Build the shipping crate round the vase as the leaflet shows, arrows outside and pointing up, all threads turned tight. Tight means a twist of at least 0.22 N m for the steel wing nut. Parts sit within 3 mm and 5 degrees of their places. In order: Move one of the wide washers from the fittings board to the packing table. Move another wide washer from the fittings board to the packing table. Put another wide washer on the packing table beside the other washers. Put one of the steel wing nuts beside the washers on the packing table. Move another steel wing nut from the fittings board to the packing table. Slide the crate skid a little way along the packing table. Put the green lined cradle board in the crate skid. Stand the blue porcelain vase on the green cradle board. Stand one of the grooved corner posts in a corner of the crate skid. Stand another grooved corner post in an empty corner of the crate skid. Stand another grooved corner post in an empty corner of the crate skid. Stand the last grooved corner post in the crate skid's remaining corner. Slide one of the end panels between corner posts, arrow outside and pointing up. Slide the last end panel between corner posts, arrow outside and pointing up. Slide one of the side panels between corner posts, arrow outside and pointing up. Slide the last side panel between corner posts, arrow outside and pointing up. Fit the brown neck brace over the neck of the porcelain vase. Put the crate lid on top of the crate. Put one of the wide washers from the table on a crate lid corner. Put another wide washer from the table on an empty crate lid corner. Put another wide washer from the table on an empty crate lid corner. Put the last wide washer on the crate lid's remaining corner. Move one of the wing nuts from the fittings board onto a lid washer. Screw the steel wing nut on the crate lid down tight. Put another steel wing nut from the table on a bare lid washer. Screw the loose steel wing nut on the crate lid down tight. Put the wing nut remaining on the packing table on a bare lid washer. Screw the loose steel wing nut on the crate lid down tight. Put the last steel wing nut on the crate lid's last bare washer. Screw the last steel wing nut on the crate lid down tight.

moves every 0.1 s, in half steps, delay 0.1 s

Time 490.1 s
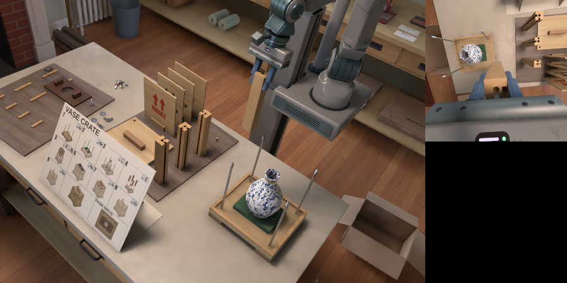C544 R554659467488598485425501566034e633589526

R534500393
R533498395
R533498395
R533498395
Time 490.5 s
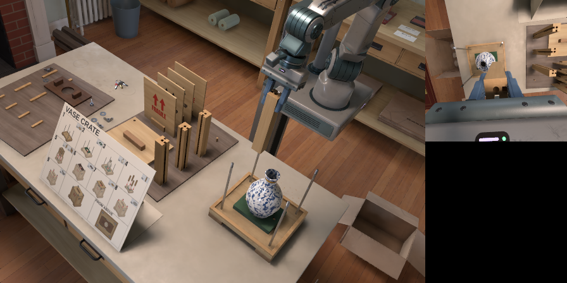C544 R562659442488598485424500565034e633596509

R531498395498498500500
R531498399
R530498409
R523500432
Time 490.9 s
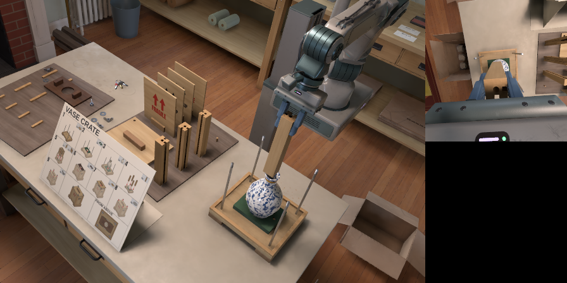C544 R567659422488598485424501565034e632602499

R515500455
R504498480
R500498496
hold
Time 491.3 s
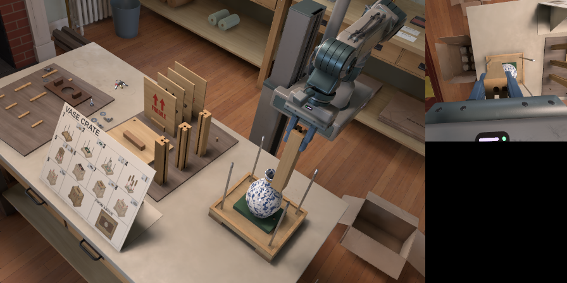C544 R571659412488598485424501564034e631608491

hold
hold
R509502491
R520506482
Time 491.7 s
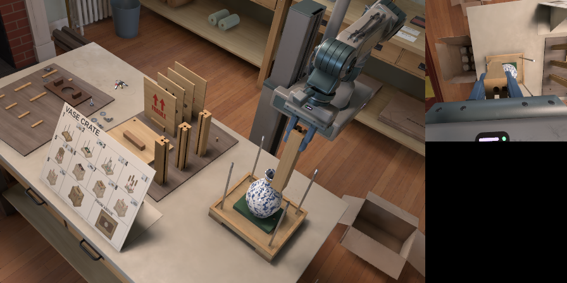C544 R571659412488598484424501564034e631608492

R531514471
R538516466
R531518471
R520516482
